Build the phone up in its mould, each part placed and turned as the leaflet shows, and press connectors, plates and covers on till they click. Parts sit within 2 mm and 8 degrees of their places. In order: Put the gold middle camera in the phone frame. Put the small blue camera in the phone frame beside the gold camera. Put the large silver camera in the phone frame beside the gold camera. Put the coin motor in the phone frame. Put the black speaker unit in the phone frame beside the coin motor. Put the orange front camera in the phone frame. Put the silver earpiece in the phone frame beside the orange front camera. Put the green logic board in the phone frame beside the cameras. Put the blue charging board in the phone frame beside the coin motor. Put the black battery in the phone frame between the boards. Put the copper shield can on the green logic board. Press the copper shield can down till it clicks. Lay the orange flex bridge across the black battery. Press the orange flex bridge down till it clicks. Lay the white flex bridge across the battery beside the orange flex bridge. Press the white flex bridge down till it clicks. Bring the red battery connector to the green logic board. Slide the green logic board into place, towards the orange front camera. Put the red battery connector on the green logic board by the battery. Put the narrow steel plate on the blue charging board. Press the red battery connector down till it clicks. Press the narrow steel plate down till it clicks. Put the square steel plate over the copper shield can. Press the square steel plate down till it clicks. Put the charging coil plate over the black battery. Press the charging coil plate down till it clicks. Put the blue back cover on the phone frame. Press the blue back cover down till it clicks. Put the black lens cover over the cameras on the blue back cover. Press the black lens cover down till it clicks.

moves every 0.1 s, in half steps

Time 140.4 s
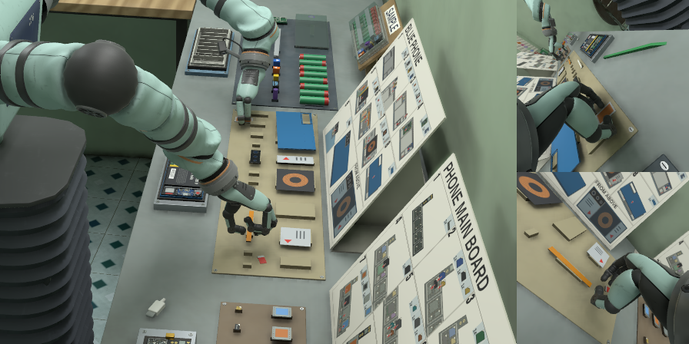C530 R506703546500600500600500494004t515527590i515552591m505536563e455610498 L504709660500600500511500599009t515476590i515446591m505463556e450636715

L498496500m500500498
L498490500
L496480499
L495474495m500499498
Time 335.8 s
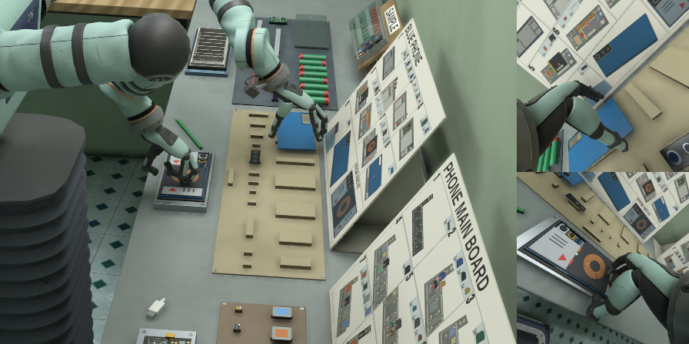C530 R469703588486599503596514477026t513513591i513566591m505537563e470614533 L530700632501600500400501500080t512510603i517416606m504411605e469625689

R498490500
hold
hold
hold
R503494494500500498500
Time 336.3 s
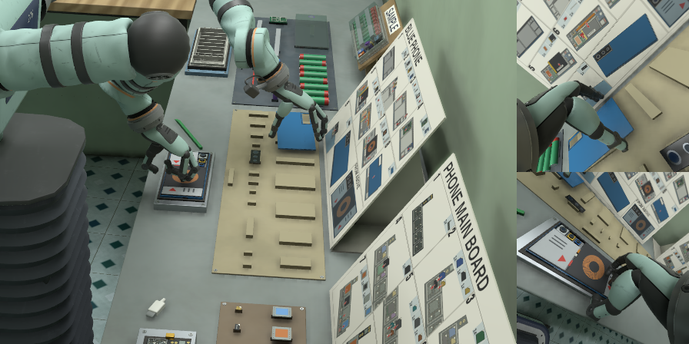C530 R470702588486599503596514477026t513513591i513566591m505537563e469614533 L530700632501600500400501500080t512510603i517416606m504411605e469625689

R508492489499500496500
R515490484497500491500
R519490481498500489500
R515490484497500491500
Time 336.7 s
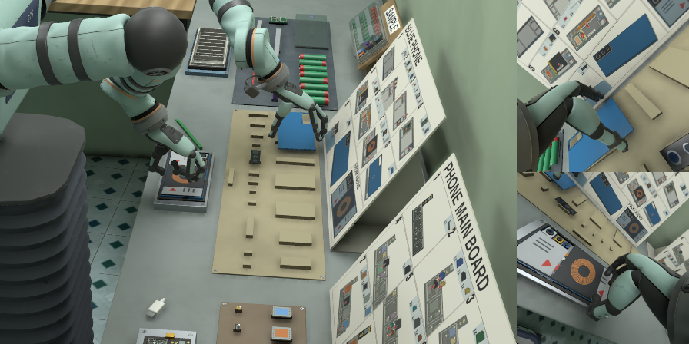C530 R474700584492600502597508477026t513513591i513566591m505537563e469611531 L530700632501600500400501500080t512510603i517416606m504411605e469625689

R510492489499500494500
hold
hold
hold
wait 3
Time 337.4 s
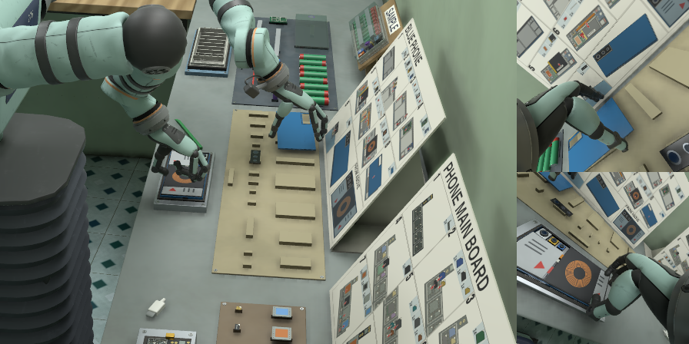C530 R475700584494600501597506477026t513513591i513566591m505537563e468610531 L530700632501600500400501500080t512510603i517416606m504411605e469625689

R489502518499500504500
R480506537501500508500
R477508545502500511500
R479508543505500509500
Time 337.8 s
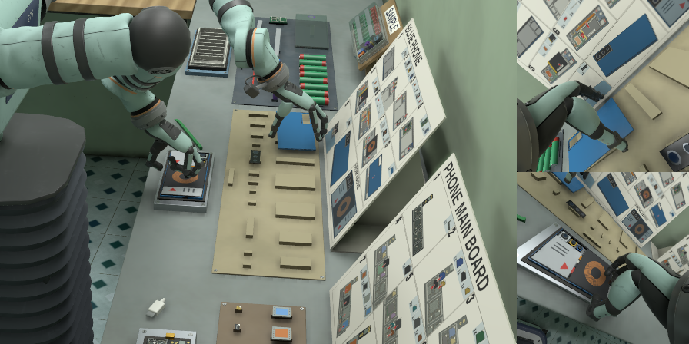C530 R471702592488599502596512477026t513513591i513566591m505537563e470613536 L530700632501600500400501500080t512510603i517416606m504411605e469625689

R486506526503500505500
R493504507
R498502498
R498502498
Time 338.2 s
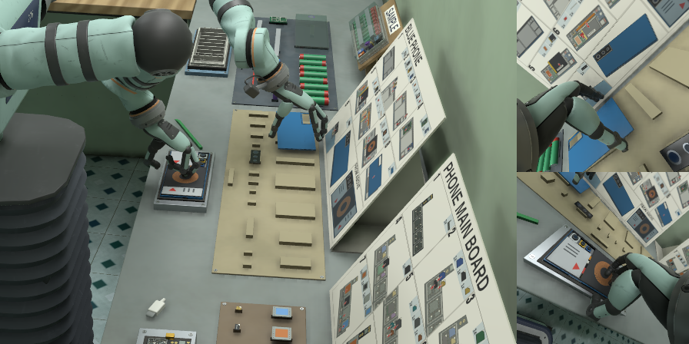C530 R470703594487599503596513477026t513513591i513566591m505537563e470615539 L530700632501600500400501500080t512510603i517416606m504411605e469625689

hold
R498498500
R500498500
R500498502
hold
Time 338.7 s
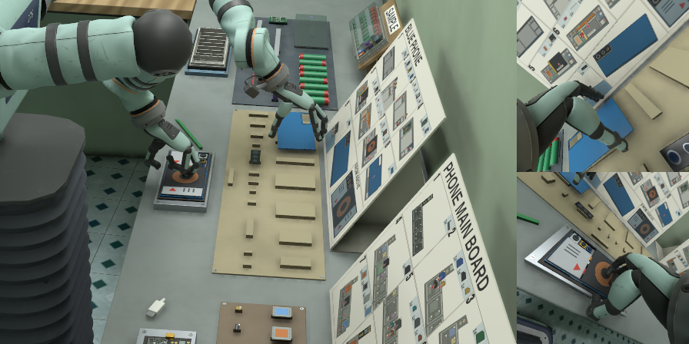C530 R470703594487599503596513477025t513513591i513566591m505537563e470615539 L530700632501600500400501500080t512510603i517416606m504411605e469625689

hold
hold
R502494488500500498500
R508490477499500496500
R514486464497500491500
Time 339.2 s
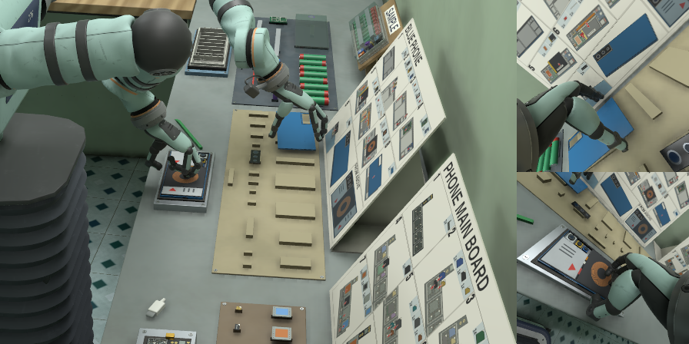C530 R471702592488599502597512477026t513513591i513566591m505537563e470614537 L530700632501600500400501500080t512510603i517416606m504411605e469625689

R517482456498500489500
R514484464497500491500
R508490477499500494500
R502494488
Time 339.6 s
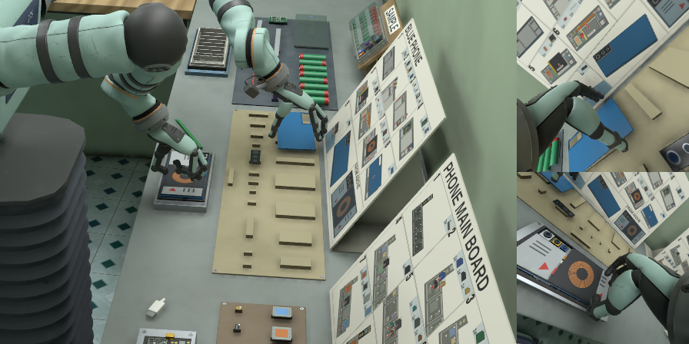C530 R474700585494600501597506477026t513513591i513566591m505537563e469610532 L530700632501600500400501500080t512510603i517416606m504411605e469625689

R499496496
hold
hold
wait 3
R489502506501500504500
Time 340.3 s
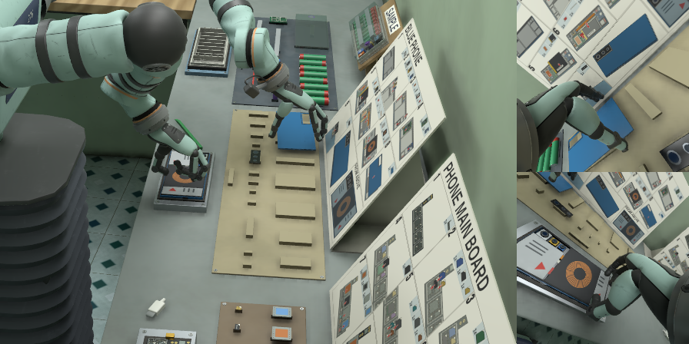C530 R475700584495600501597505477026t513513591i513566591m505537563e468610532 L530700632501600500400501500080t512510603i517416606m504411605e469625689

R479508515502500511500
R477510519502500512500
R477508517502498511500e506522501
R487506508
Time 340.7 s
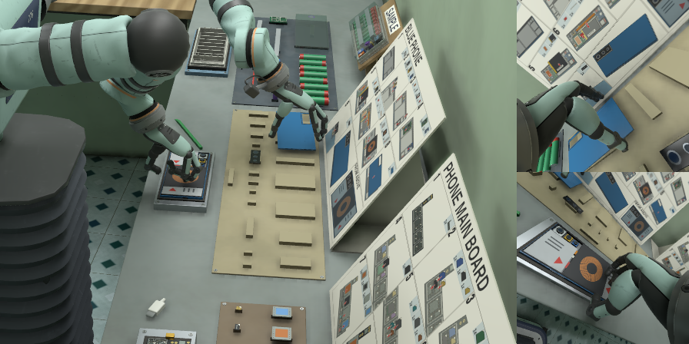C530 R470702588487599503596513477026t513513591i513566591m505537563e469613533 L530700632501600500400501500080t512510603i517416606m504411605e469625689

R496504501
R498502500
R496502499
R496500499500502500500
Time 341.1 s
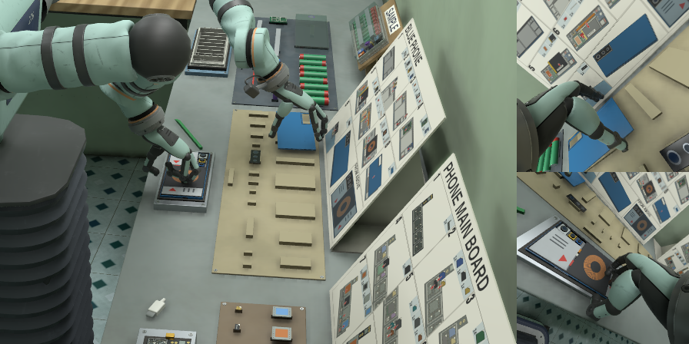C530 R470703588487599503596514478026t513513591i513566591m505537563e470615533 L530700632501600500400501500080t512510603i517416606m504411605e469625689

R496500497500504500500
hold
R496498499
R496496499
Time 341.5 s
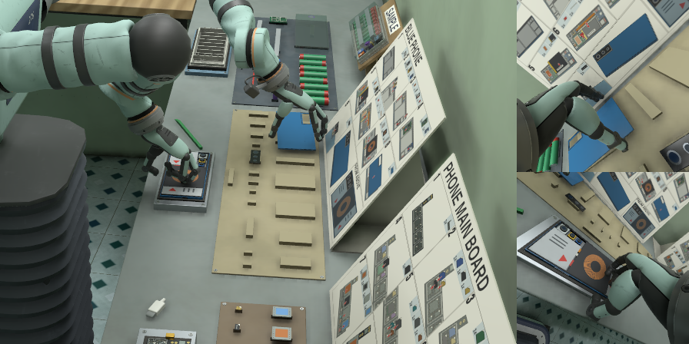C530 R470703588487599503596514476026t513513591i513566591m505537563e470615534 L530700632501600500400501500080t512510603i517416606m504411605e469625689

R498494498
R498492498
R498490500
R498492500
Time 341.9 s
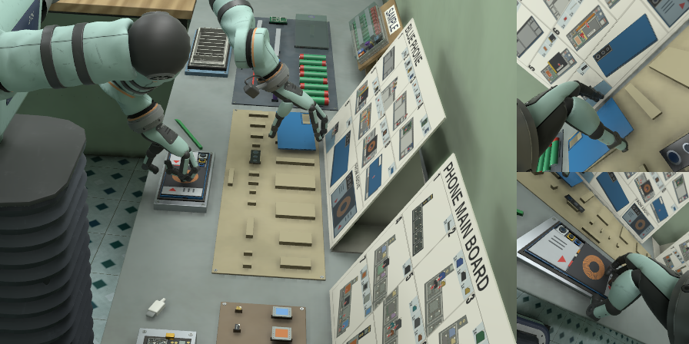C530 R470702588487599503596514476026t513513591i513566591m505537563e470614533 L530700632501600500400501500080t512510603i517416606m504411605e469625689

hold
hold
R503496494500500498500
R508492489499500496500
R515490484497500491500
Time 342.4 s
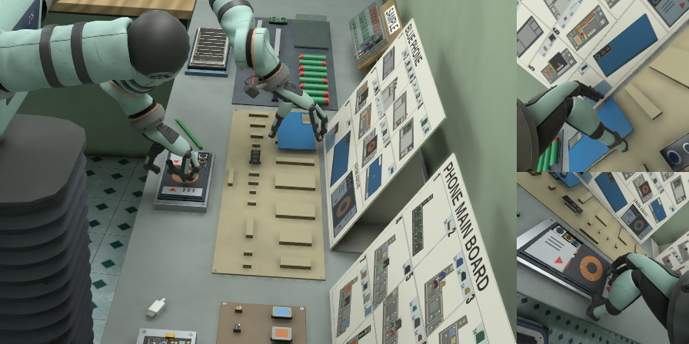C530 R471701587488599503596512476026t513513591i513566591m505537563e469613533 L530700632501600500400501500080t512510603i517416606m504411605e469625689

R517488480498500489500
R515490484497500491500
R510494489499500494500
hold
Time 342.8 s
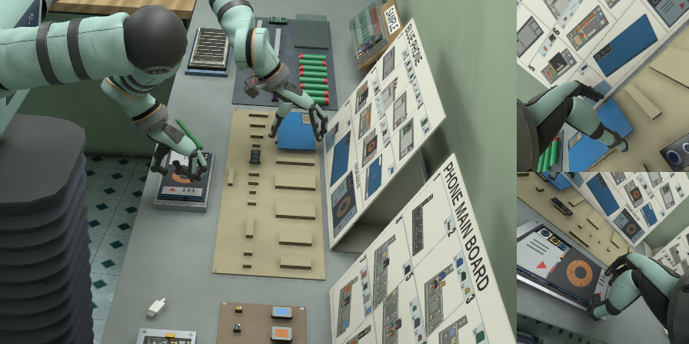C530 R474700584494600501597506476026t513513591i513566591m505537563e469611531 L530700632501600500400501500080t512510603i517416606m504411605e469625689

hold
hold
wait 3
R489502506501500504500
R479506515503502509500
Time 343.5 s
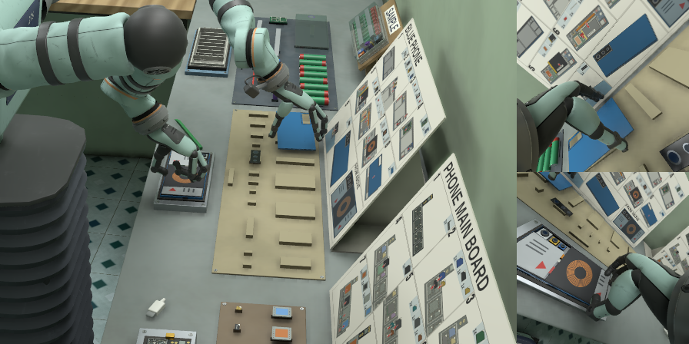C530 R474700584493600502597507476026t513513591i513566591m505537563e469611532 L530700632501600500400501500080t512510603i517416606m504411605e469625689

R477506519502502511500
R479508519502500511500
R486506510
R494504501
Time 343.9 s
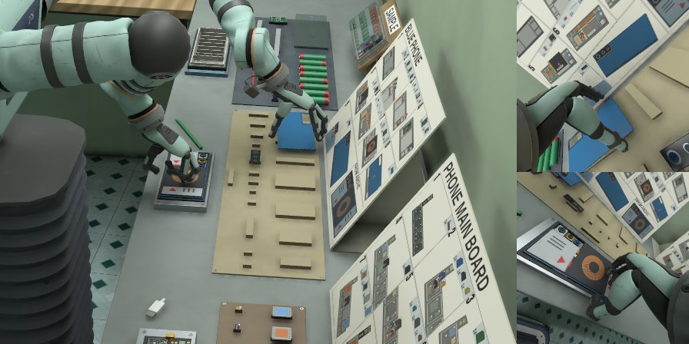C530 R470702588487599503596514475026t513513591i513566591m505537563e470614534 L530700632501600500400501500080t512510603i517416606m504411605e469625689

R496502499
R498502500
R498500500500502502500
R496498497
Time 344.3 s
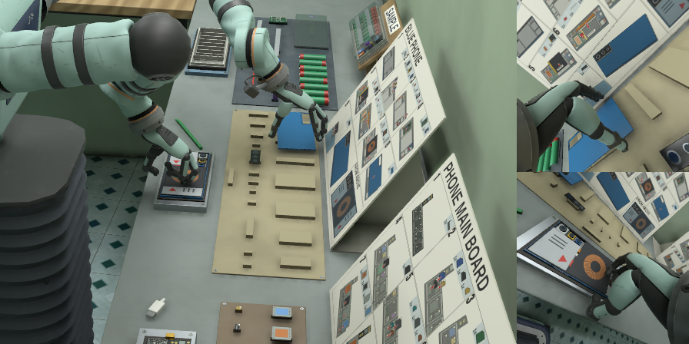C530 R470703588486599503596514475026t513513591i513566591m505537563e470614534 L530700632501600500400501500080t512510603i517416606m504411605e469625689

R496498497500502500500
hold
R498496500
R498494500
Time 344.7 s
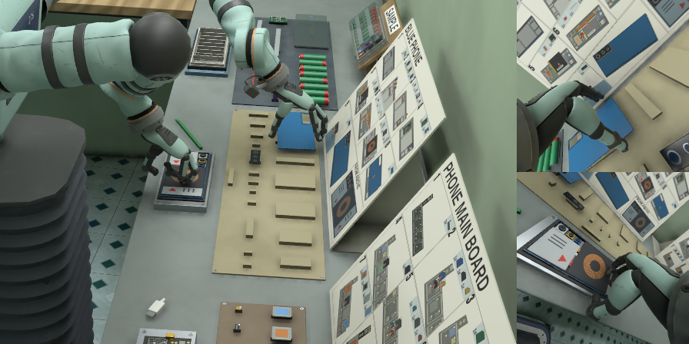C530 R469703588486599503596514474026t513513591i513566591m505537563e470614534 L530700632501600500400501500080t512510603i517416606m504411605e469625689

R498490500
R498490500
hold
R498496498
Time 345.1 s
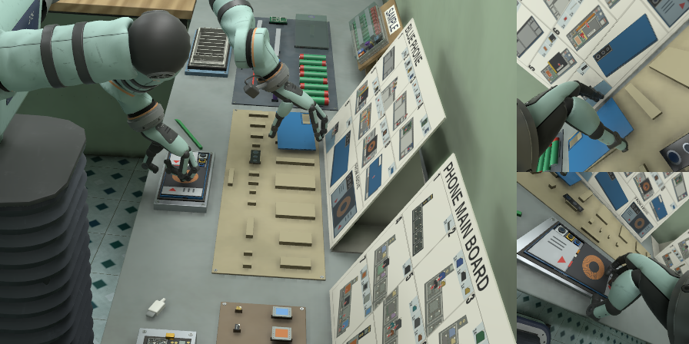C530 R469702588486599503595514474026t513513591i513566591m505537563e470614534 L530700632501600500400501500080t512510603i517416606m504411605e469625689

hold
hold
R503494494500500498500
R508492491499500494500
